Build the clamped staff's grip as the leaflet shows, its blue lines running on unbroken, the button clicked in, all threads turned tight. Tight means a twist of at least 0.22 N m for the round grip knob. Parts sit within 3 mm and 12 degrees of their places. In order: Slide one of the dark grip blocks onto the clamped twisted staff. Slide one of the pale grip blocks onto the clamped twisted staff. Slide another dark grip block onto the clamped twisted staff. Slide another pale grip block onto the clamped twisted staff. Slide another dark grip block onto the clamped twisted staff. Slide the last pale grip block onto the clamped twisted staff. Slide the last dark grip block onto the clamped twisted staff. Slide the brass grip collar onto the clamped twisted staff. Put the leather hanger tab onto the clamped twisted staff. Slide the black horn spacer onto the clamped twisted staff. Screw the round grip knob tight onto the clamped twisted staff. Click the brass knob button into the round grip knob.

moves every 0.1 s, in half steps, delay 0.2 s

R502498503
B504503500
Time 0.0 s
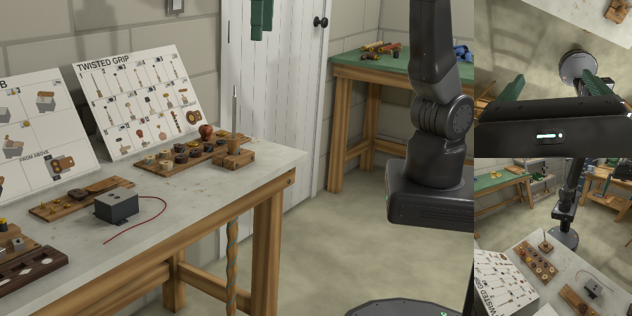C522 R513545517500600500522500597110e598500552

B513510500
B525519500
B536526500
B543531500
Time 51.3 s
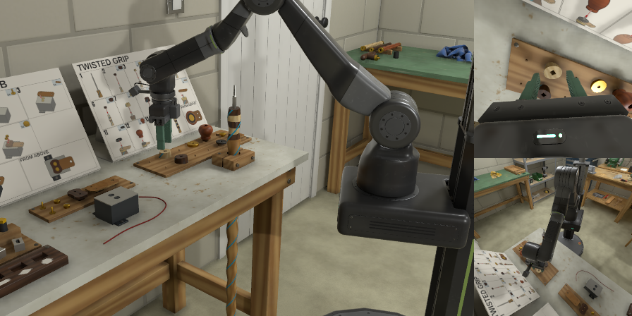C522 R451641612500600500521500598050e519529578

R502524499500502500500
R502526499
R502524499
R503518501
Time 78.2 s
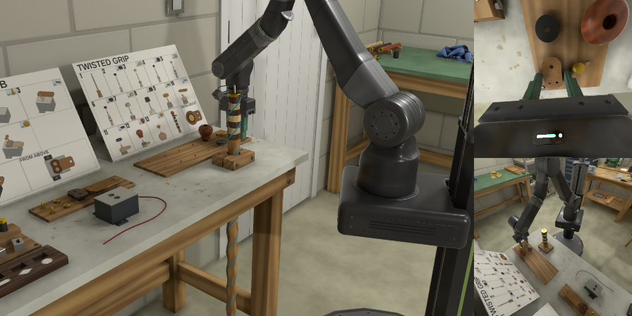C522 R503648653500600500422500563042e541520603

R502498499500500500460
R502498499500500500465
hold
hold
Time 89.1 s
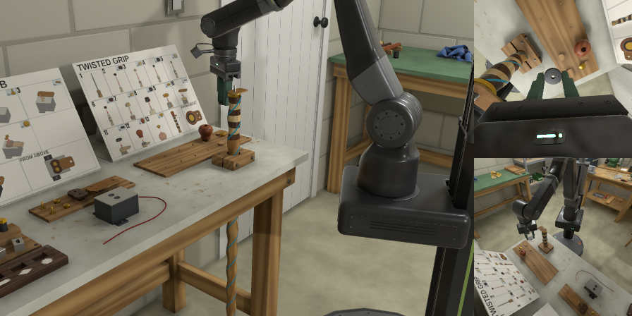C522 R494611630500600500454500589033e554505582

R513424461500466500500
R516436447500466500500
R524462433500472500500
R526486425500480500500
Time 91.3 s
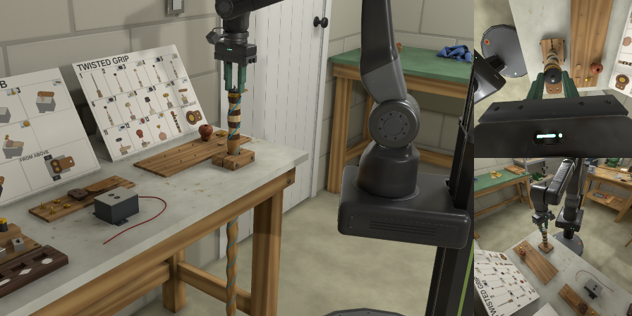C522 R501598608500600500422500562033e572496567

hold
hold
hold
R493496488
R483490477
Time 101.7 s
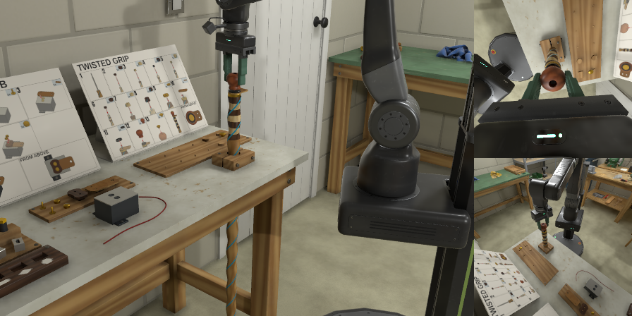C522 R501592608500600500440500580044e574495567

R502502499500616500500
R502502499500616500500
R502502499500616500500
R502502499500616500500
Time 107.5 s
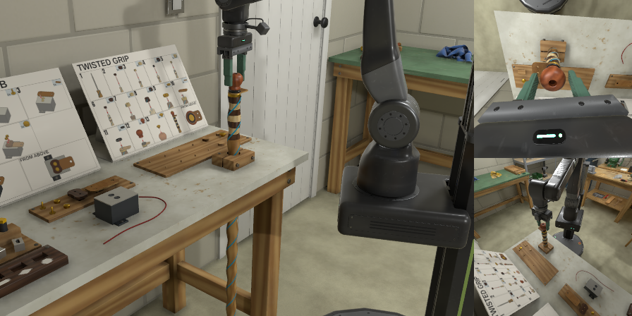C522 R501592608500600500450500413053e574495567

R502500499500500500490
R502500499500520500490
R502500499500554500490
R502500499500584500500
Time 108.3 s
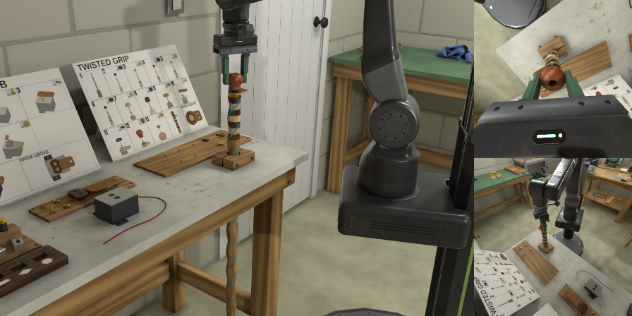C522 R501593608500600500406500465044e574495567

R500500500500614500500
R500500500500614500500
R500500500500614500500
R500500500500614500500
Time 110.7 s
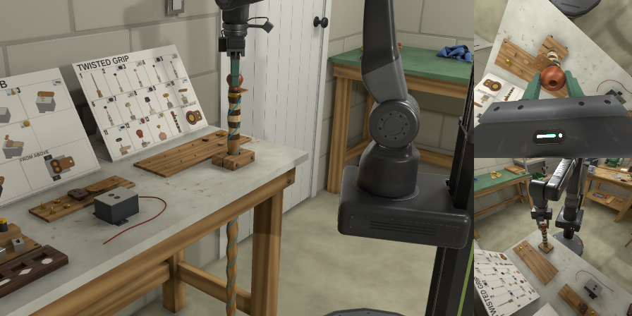C522 R501593608500600500497500400044e574495567

hold
R502500499500500500513
hold
hold
hold
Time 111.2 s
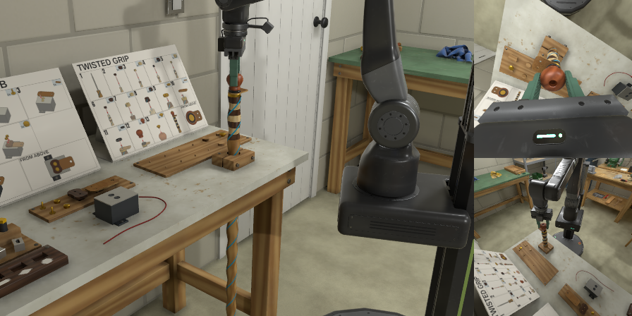C522 R501593608500600500489500401044e574495567

R500498500500494500500
R500498500500464500500
R502500499500430500500
R502500499500404500500
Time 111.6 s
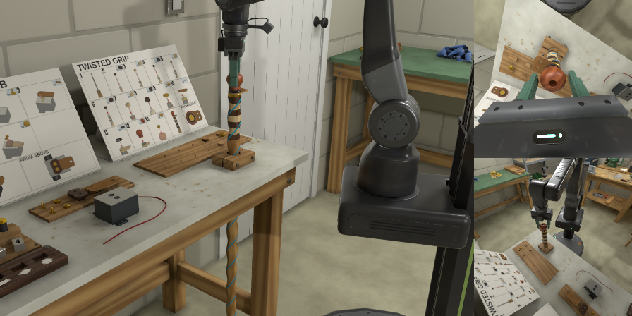C522 R501593608500600500491500400057e574496567

R502500499500392500500
R502498499500388500500
R502498499500386500500
R500498500500386500500
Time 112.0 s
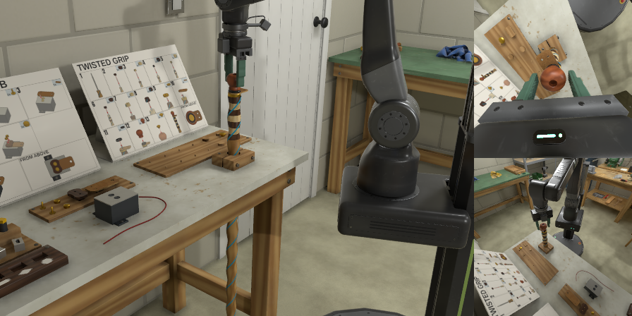C522 R501593608500600500554500416057e574496567

R501500502500386500500
R503500501500386500500
R502500499500386500500
R502498499500386500500
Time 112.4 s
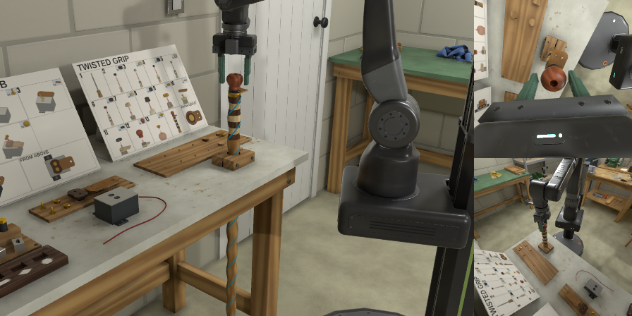C522 R501593608500600500599500487057e574496567

R502498499500386500500
R502498499500386500500
R500500500500386500500
R500500500500386500500
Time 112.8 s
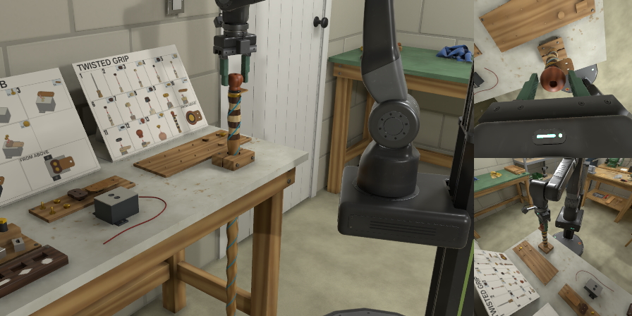C522 R501593608500600501574500567057e574495567

R502498499500386500500
R502498499500386500500
R502500499500386500500
R502500499500386500500
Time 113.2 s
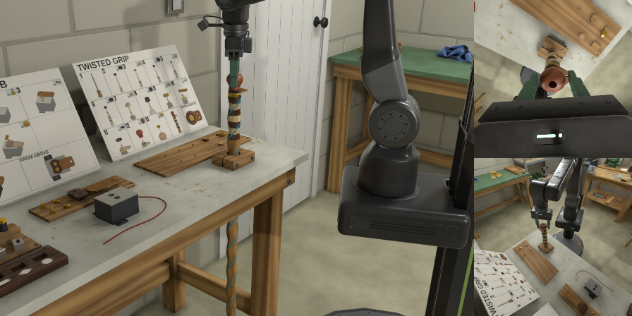C522 R501593608500600500496500600057e574495567

R502498499500386500500
R502498499500386500500
R502500499500386500500
R502500499500386500500
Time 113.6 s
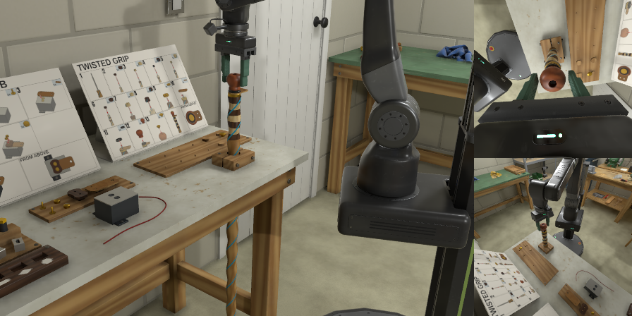C522 R501593608500600500428500570057e574495567

R500498500500386500500
R500498500500386500500
R502500499500388500500
R502500499500398500500
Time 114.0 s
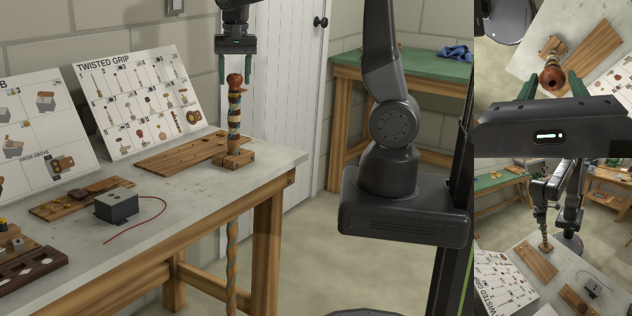C522 R501593608500600500402500480057e574496567

R502500499500414500460
R502500499498450501460
R502498499498484501460
R502498499501498502460
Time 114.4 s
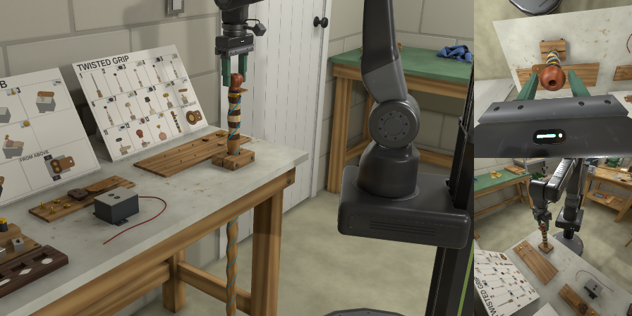C522 R501593608501600500444500417057e574496567

R502498499501506502490
R502498499500536500490
R502498499500570500490
R502498499500596500500
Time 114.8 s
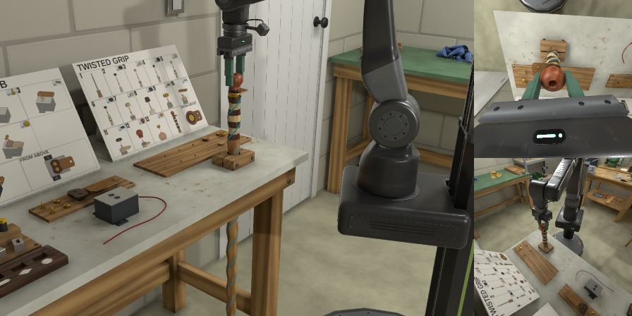C522 R501593608500600500448500414044e574495567

R502498499500608500500
R502498499500612500500
R502498499500614500500
R502498499500614500500
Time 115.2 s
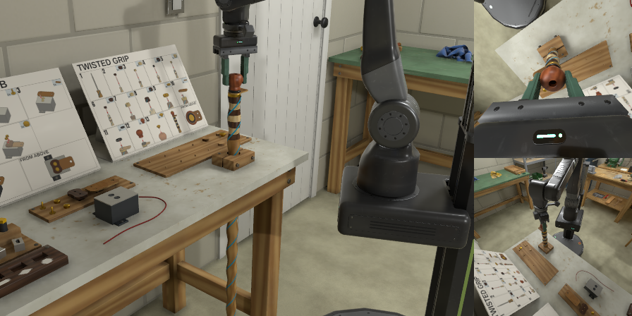C522 R501593608500600500407500464044e574495567

R501498497500614500500
R499498498500614500500
R499498498500614500500
R499498498500616500500
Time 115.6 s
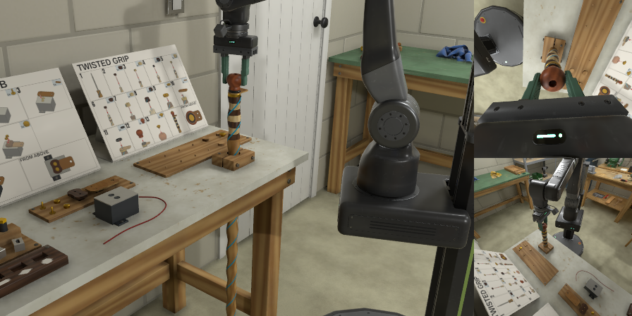C522 R501593608500600500412500548044e574495567

R500498500500616500500
R500498500500614500500
R500498500500614500500
R500498500500614500500
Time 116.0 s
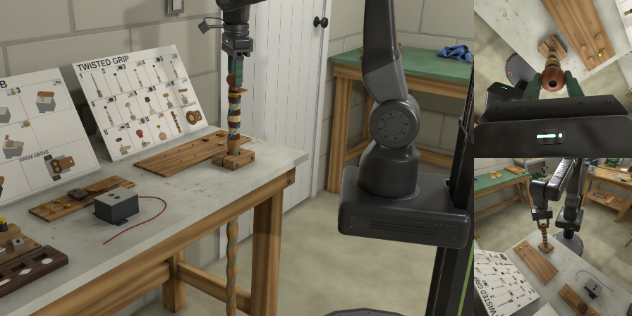C522 R501593608500600500481500598044e574495567

R500498500500614500500
R500498500500614500500
R500498500500614500500
R500498500500614500500
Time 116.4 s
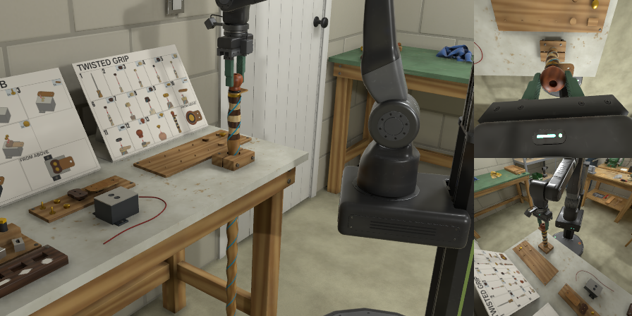C522 R501593608500600500562500578044e574495567

R500498500500614500500
R500498500500614500500
R501498502500614500500
R501498502500614500500
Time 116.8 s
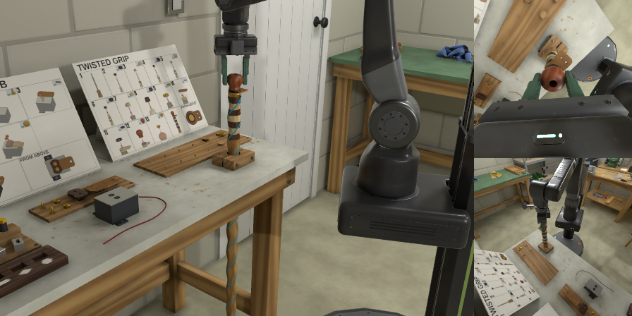C522 R501593608500600500600500503044e574495567

R501498502500614500500
R501498502500614500500
R501498502500614500500
R503498501500604500500
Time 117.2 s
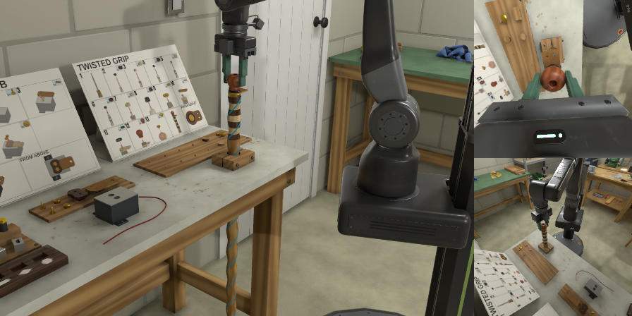C522 R501593608500600500575500434044e574496567

R502498499500586500500
R502498499500550500500
hold
R502498499500502500500
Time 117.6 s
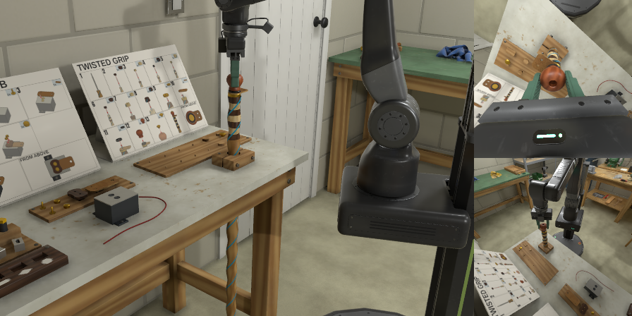C522 R501593608500600500497500400044e574496567

hold
R502498499500500500513
hold
hold
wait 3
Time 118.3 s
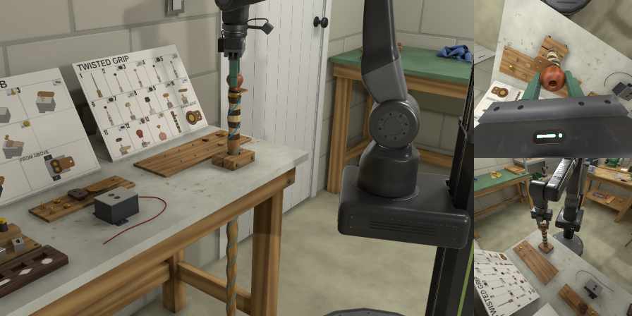C522 R501593608500600500489500401044e574496567

R502500499500494500500
R503500501500464500500
R503500501500430500500
R500500500500406500500
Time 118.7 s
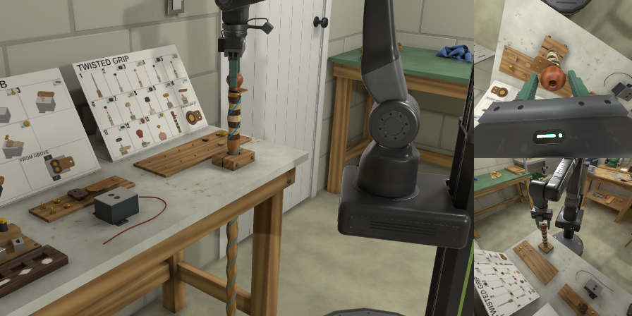C522 R501593608500600500491500400057e574496567

R499498498500392500500
R502498499500386500500
R502500499500386500500
R502500499500386500500
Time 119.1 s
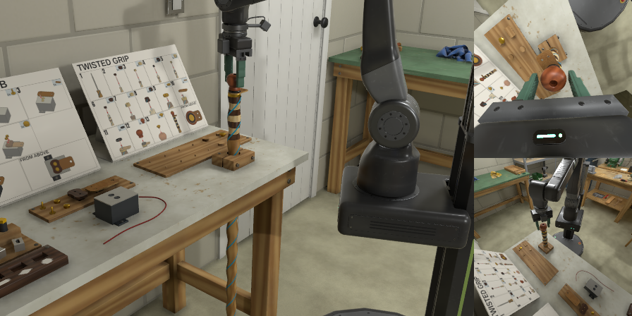C522 R500593608500600500554500416057e574496567

R500498500500386500500
R502498499500386500500
R502500499500386500500
R502500499500386500500
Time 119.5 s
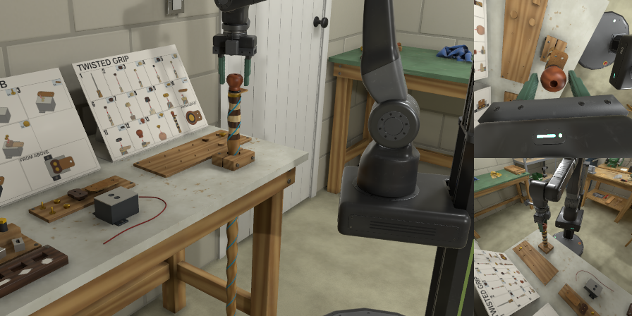C522 R501593608500600500599500487057e574496567

R500498500500386500500
R502498499500386500500
R503498501500386500500
R502500499500386500500
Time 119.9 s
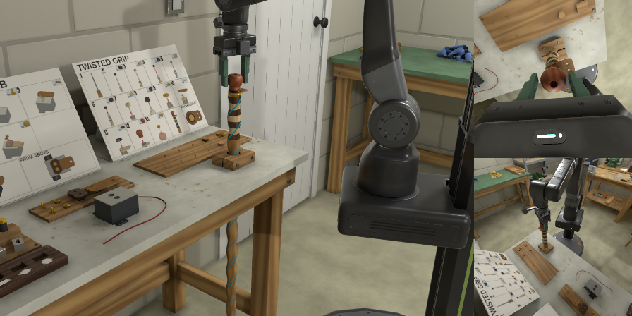C522 R500593608500600500574500568057e574496567

R500500500500386500500
R502500499500386500500
R502498499500386500500
R502498499500386500500
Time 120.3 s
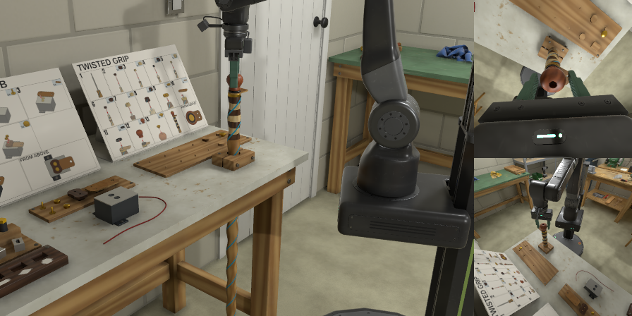C522 R500593608500600500496500600057e574496567

R502498499500386500500
R502500499500386500500
R502500499500386500500
R500500500500386500500
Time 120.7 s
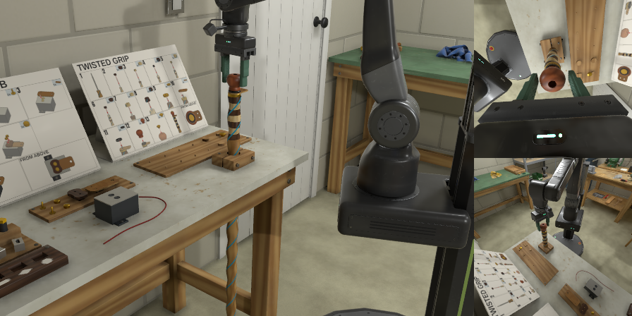C522 R501593608500600500421500561057e574496567

R500498500500386500500
R502498499500386500500
R502498499501388502500
R502500499498398501500
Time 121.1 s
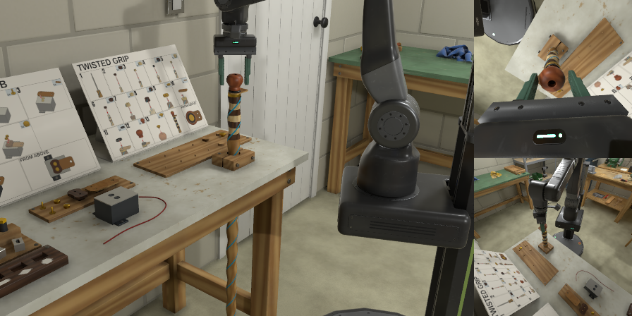C522 R500593608500600500402500479057e573496567

R502500499500414500460
R502500499500450500460
R502498499500484500460
hold
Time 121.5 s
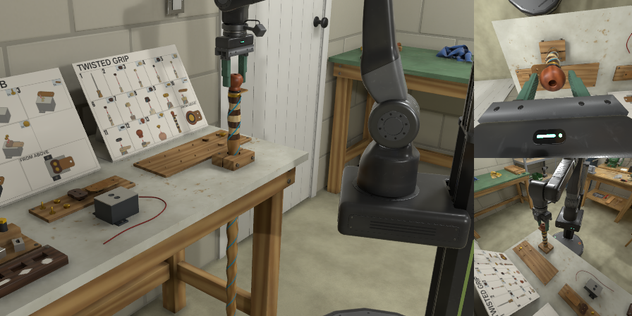C522 R500593608500600500444500417057e573496567

R502500499500500500460
R502500499500500500490
R502500499500506500490
R502500499500536500490
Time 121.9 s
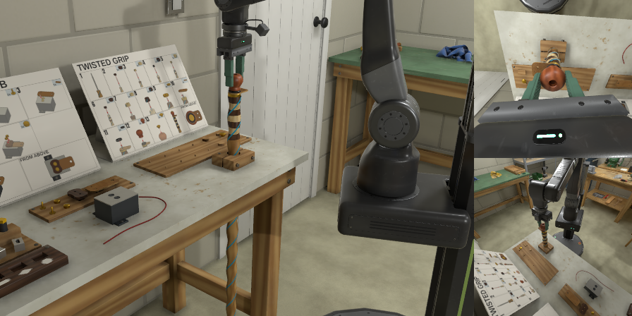C522 R501593608500600500450500413044e573496567

R502500499500570500500
R502500499500596500500
R502500499500608500500
R501500497500612500500
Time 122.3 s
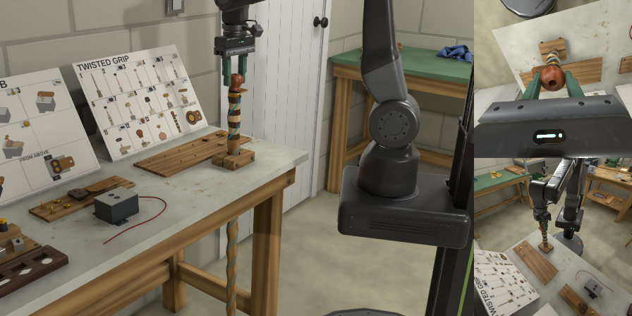C522 R501593608500600500422500437044e573496567

R501500497500614500500
R499500498500614500500
R499500498500614500500
R499500498500614500500
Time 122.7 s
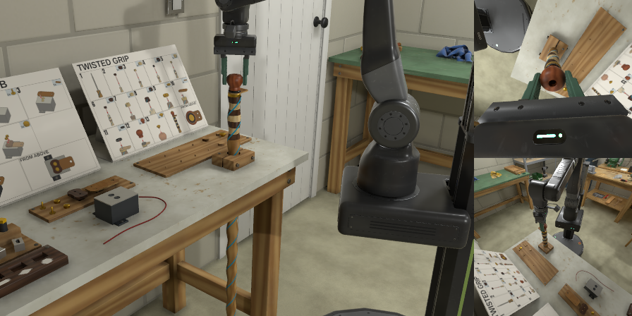C522 R501593608500600500402500518044e574496567

R499500498500614500500
R499500498500614500500
R497500499500614500500
R497500499500614500500
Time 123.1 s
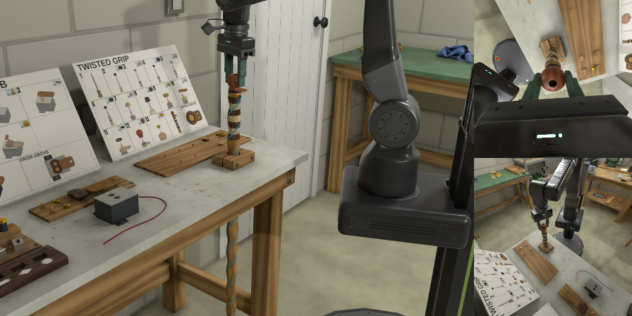C522 R501593608500600500450500587044e574495567

R497500499500614500500
R497500499500616500500
R498500501500616500500
R498500501500614500500
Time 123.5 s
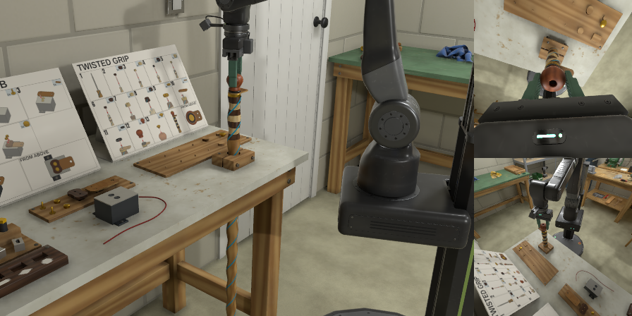C522 R501593608499600500534500594044e574495567

R498500501500614500500
R498500501499614498500
R498500501499614498500
R499500503500614500500
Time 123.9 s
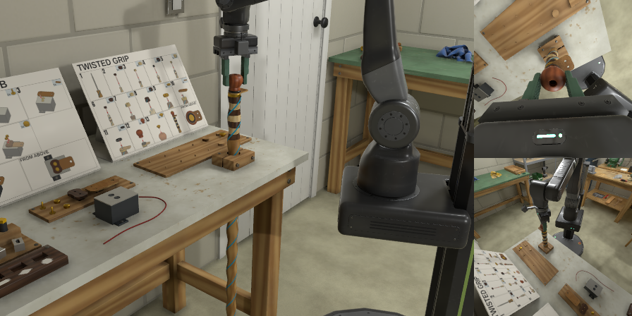C522 R501593608500600500594500535044e574495567

R499500503502614499500
R501500502502614499500
R501500502500614500500
R501500502499614498500
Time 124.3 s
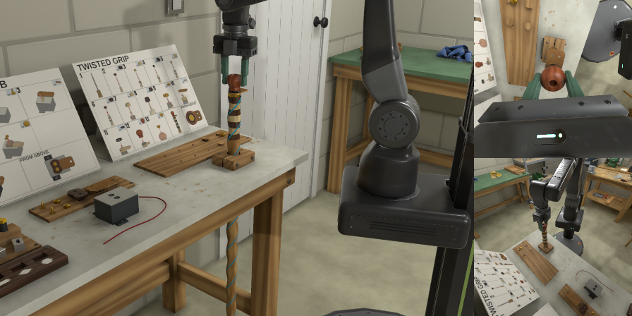C522 R501593608500600500587500451044e574496567

R501500502499612498500
R501500502500602500500
R503500501500586500500
R502500499500550500500
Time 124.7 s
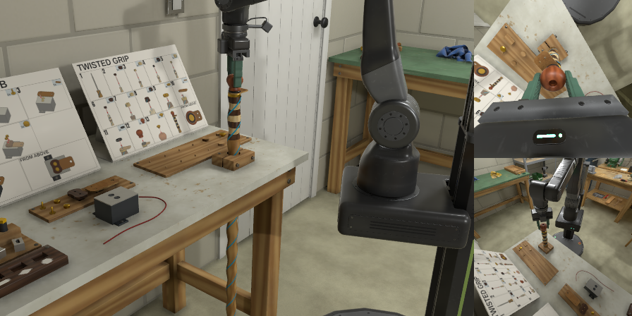C522 R501593608500600500521500402044e574496567

R502500499500518500500
hold
hold
R502500499500500500513
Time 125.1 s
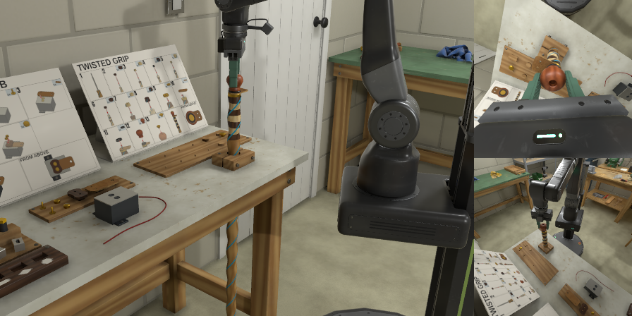C522 R501593608500600500489500401044e574496567

hold
hold
hold
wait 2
R500498500500494500500
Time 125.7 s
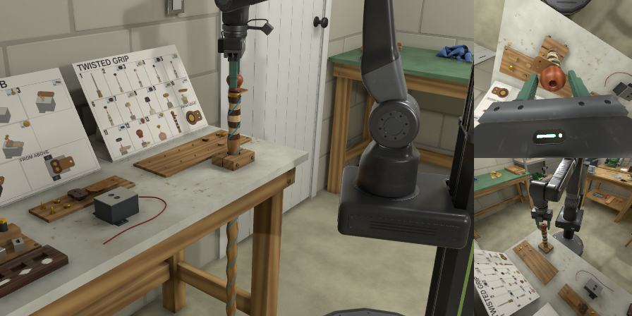C522 R501594608500600500489500401057e574496567

R500498500500462500500
R503500501500428500500
R503500501500406500500
R502498499500392500500
R499498498500386500500
